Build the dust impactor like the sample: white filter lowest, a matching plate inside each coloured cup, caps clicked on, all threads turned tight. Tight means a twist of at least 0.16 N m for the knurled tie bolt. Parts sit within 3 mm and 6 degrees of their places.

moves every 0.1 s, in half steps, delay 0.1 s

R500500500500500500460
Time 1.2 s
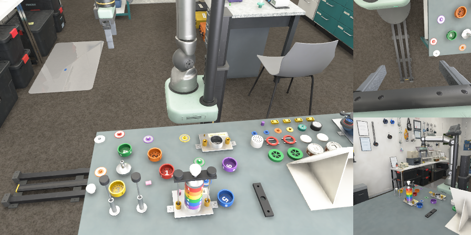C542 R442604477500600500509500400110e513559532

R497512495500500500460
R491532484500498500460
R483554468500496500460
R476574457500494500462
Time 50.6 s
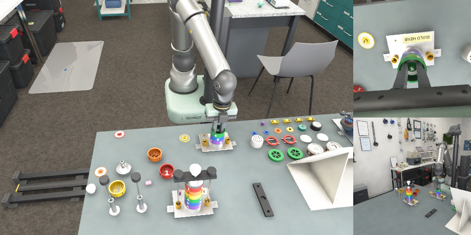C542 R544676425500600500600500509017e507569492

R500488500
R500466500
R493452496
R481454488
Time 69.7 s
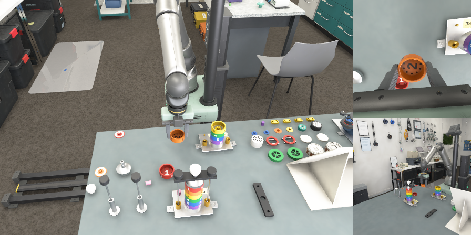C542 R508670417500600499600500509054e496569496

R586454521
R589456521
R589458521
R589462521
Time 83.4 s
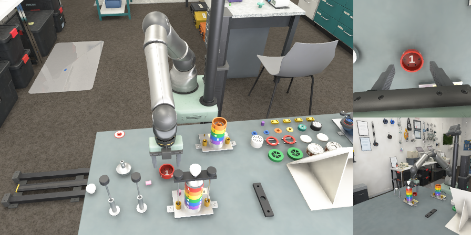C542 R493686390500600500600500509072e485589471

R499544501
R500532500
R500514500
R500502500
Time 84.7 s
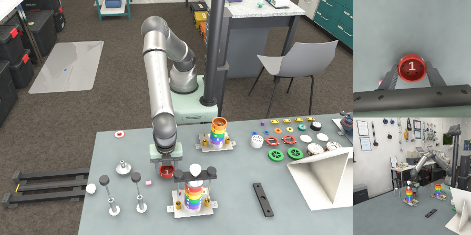C542 R493690390500600500600500509055e484590470

R507440507
R524434516
R543430530
R557430541
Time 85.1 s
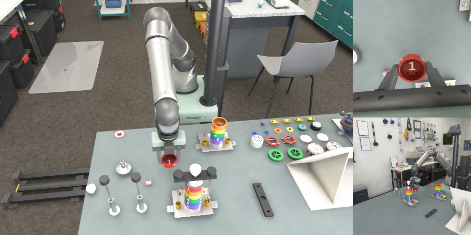C542 R499676394500600499600500509055e488582477

R568436547
R574446550
R574452553
R576454553
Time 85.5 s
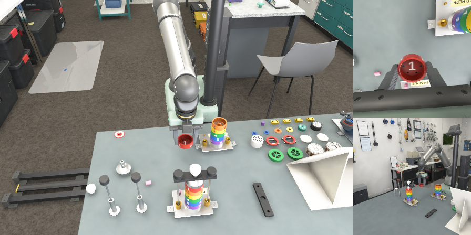C542 R515663405500600499600500509055e496573488

R576456553
R576458553
R578460554
R574470553
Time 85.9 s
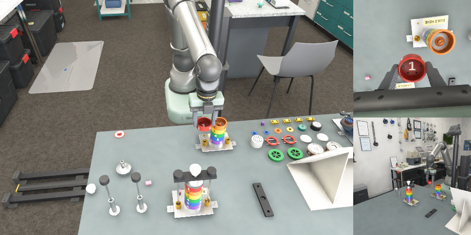C542 R532654417500600500600500509055e504566499

R568488547
R553508537
R531524520
R512524508
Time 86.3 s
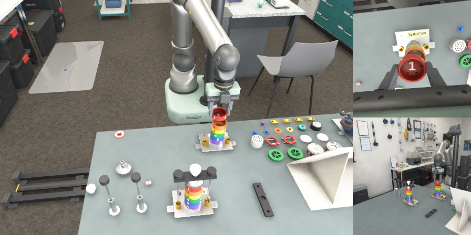C542 R543655425500600500600500509055e508565502

R503514503
hold
hold
R500510500
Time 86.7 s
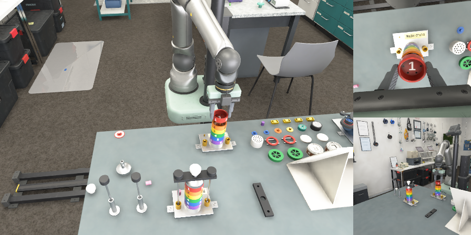C542 R544656425500600500600500509055e508565502

R500520500
R501522499
R500518500
R499510499
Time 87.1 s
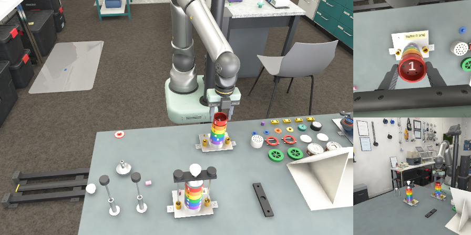C542 R544661425500600500600500509055e508566500

hold
R500500500
hold
R500500500500500500513
hold
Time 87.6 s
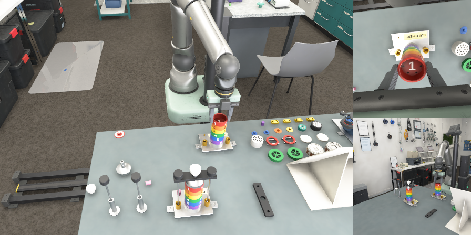C542 R544661425500600500600500509055e508566500

hold
hold
R500496500
R500476500
R499456501
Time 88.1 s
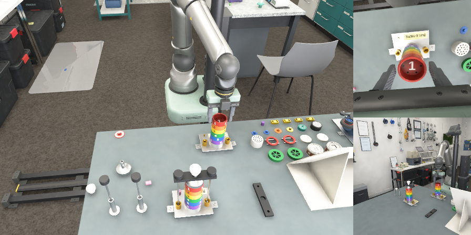C542 R544660425500600500600500509068e508565501

R489448503
R475450504501500501462
R447466509
R419490513
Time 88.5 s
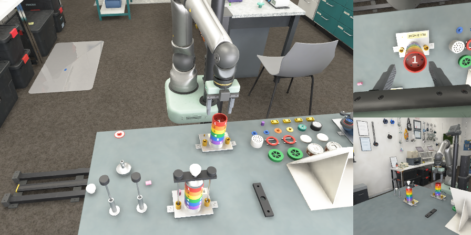C542 R540649426500600500600500509053e508563508

R403510515
R400524515
R399532517
R399536517
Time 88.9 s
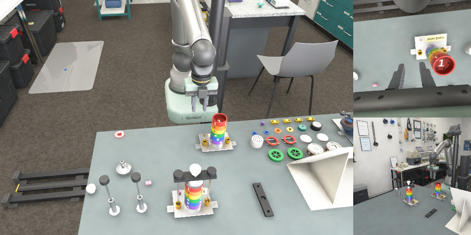C542 R518652429500600500600500509030e506562514

R402538517
R402538517
R402536517
R400536515
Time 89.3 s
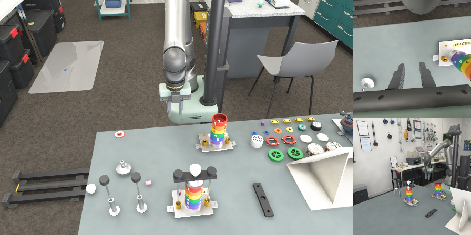C542 R496661433500600500600500509030e502562514

R402536517
R400536515
R400536515
R402538517
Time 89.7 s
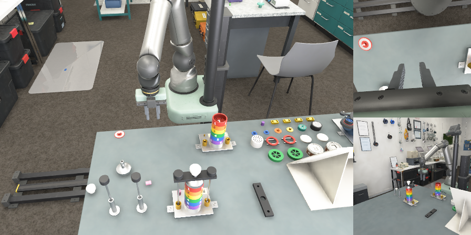C542 R473669437500600500600500509030e493564511

R402536517
R403536515
R406542515
R414546515
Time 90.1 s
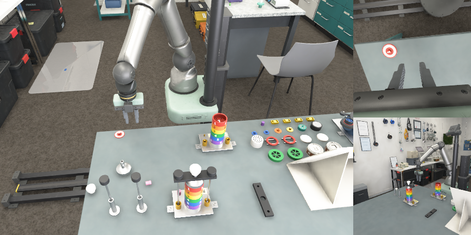C542 R452677440500600500600500509030e482568507

R441542509
R468536506
R487520502
R497506500
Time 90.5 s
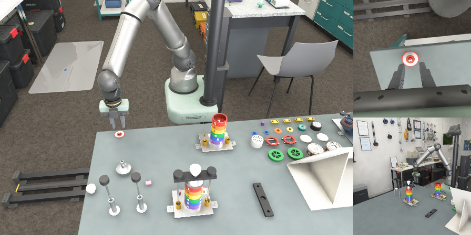C542 R440686442500600500600500509030e475572505

hold
hold
R500518500
R500536500
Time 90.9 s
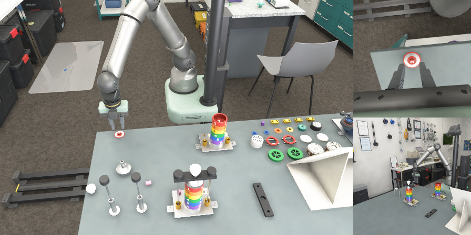C542 R440688442500600500600500509030e474573504

R500542497
R500536500
R500520500
R500506500
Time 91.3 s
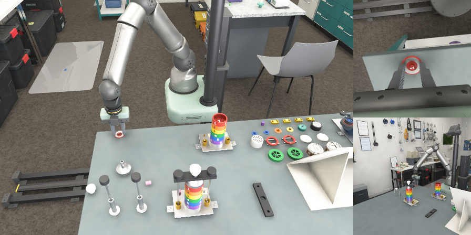C542 R440695442500600500600500509030e471575501

hold
hold
R500500500500500500478
hold
hold
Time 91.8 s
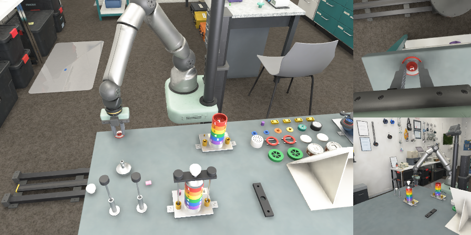C542 R440695442500600500600500509011e471575501

hold
R500494500
R500482500
R510470498
R530458497
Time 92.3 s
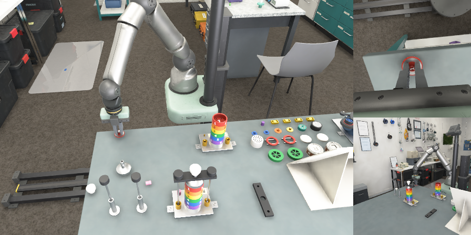C542 R440693442500600500600500509010e473574502

R556452491
R579452487
R593456484
R597458485
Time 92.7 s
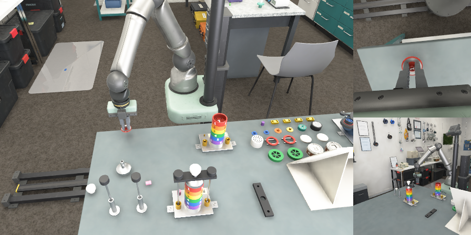C542 R454682440500600500600500509010e484568506

R597458485
R597458482
R598458483
R597458485
